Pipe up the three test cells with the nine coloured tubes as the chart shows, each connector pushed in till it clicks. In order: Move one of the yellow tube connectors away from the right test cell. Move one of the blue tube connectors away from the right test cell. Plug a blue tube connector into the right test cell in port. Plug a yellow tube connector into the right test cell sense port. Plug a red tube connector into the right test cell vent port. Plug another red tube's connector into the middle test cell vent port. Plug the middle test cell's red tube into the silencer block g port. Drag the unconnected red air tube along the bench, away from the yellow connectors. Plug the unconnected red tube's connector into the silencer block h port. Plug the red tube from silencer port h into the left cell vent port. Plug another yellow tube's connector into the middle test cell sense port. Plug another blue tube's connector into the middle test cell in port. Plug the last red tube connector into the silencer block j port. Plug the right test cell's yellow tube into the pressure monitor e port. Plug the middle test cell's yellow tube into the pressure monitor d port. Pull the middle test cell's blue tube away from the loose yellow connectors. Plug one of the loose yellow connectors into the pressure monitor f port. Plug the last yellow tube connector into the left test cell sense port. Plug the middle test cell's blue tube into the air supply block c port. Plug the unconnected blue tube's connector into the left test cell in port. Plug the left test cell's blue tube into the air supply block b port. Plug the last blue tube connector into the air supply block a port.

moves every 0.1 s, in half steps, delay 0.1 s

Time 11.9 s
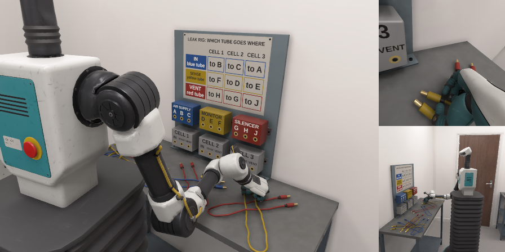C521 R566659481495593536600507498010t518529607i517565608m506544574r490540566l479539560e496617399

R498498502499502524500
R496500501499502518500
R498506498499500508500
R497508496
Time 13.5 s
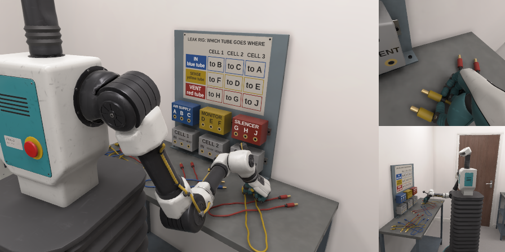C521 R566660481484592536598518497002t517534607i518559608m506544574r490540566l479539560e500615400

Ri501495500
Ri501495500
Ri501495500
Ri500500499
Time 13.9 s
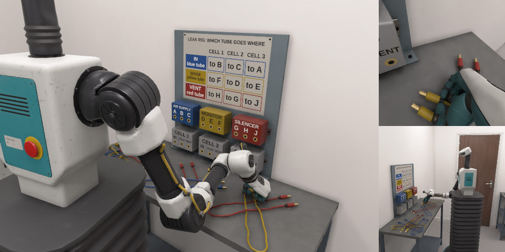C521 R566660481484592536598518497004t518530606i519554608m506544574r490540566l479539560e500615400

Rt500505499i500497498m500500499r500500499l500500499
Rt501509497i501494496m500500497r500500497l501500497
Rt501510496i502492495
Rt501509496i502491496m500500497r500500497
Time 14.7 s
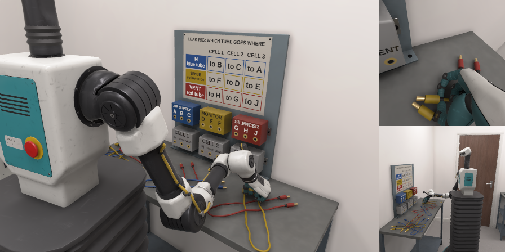C521 R566660481484592536598518498000t517535605i521553608m507544568r490540561l479539555e500615400

Ri500489494m500500497l500500498
Rt502508496m500500497r500501497l500500498
hold
Rm500501498r500501498l500501498
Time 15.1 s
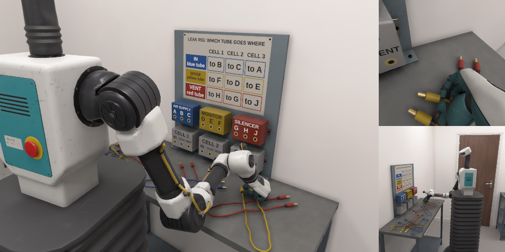C521 R566660481484592536598518497000t517535605i520553608m506544564r490541558l479539553e500615400

hold
R496496499
R497474496498506500500r499501499l500501499
R507454491498514500500
R520450481495524497500t501505498i500492496
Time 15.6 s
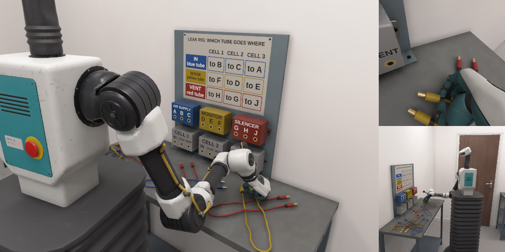C521 R567656480485592536598519493000t517535606i520553609m507545563r490542556l478541551e501615400

R532462467494532497500t501503499i500494497r500501499l500501500
R539472460493538495500t501504499r500501500
R544478455493538495500
R544486454494538497500i500493496
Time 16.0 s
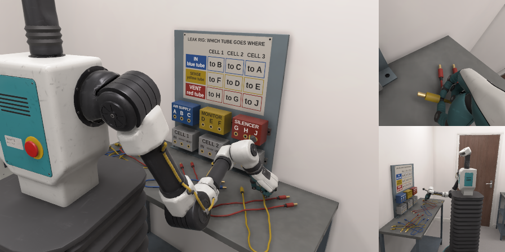C521 R575651473496594534594515468000t517535606i520553609m507545563r490543556l478542551e504614400

R548488453494538497500
R548494453494538497500
R548496453491538495500
R548498451491538495500
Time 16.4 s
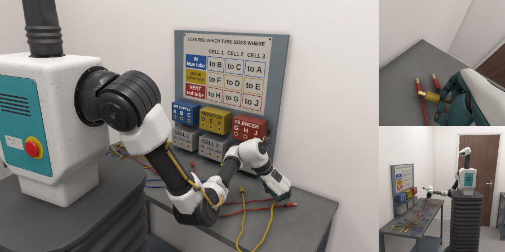C521 R586650463507595530582511444000t517534607i519553609m507545563r490543556l478542551e510611401

R548500451493538495500
R548504453493538495500
R546510453494538497500
R544514455494538497500
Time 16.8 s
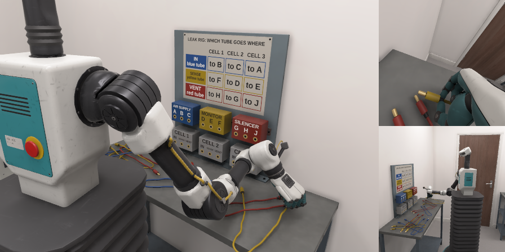C521 R596651453517596522564506423000t517534607i519553609m507545563r490543556l478542551e515607404

R541520458494538497500
R537522463495536497500
R530526468495532497500l501500501
R515530480495522497500t501506497i502492495
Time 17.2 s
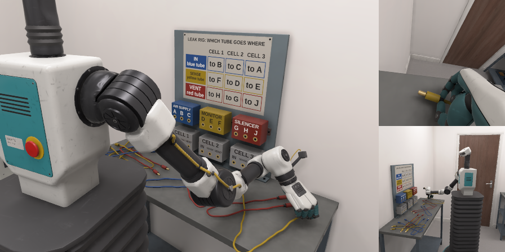C521 R605658444524596512541502409000t517534607i519553609m507545563r490543556l478542551e520602411

R503530492498512498500t501507496i502491494
R498518498l500500499
R496504499t501505498i500493496
R496504499500500500500t501506498r500500499
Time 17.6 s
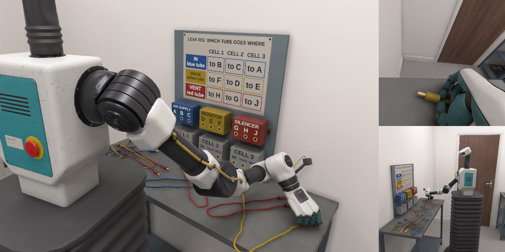C521 R606661444525596511538501407000t517535606i520553608m507545563r490543556l478542551e521599414

Rt501507497i501492495
Rt501508497i502491495
Rt502509496i502490494
Rt501510496i500489494
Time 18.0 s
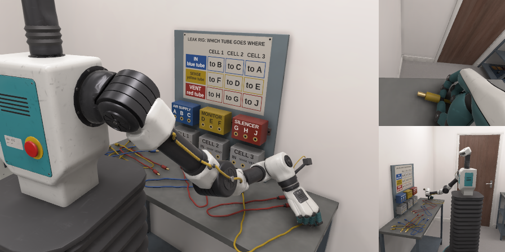C521 R606661444525596511538500407000t517535606i520553608m507545563r490543556l478542550e521599415

hold
Rt501507497i501494496m500500501r500500501l500499501
Rt501499500i499505499m500499506r500497503l500499503
Rt500494501i498514500m500499509r500498506l501497506
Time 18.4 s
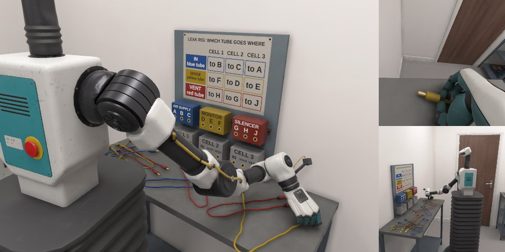C521 R606661444525596511538500407000t517535606i519554607m507544565r490542557l478541552e521599415

Rt500491501i498515500m500499506r500498509l501498505
Rt500491501i498515501
Rt499490502i498511501m500500503l500500502
Rt500492502
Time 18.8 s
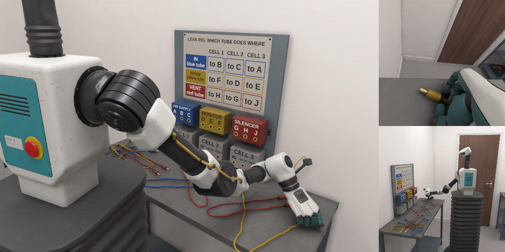C521 R606661444525596511538501407014t518527605i517570607m507543571r490540566l478539557e521599415

Rt499494502i499505501l501500503
Rt499502501i500497500l501500502
Rt500507499i501492499m500500497r500500497l501501499
Rt500511498i502488497l501500497
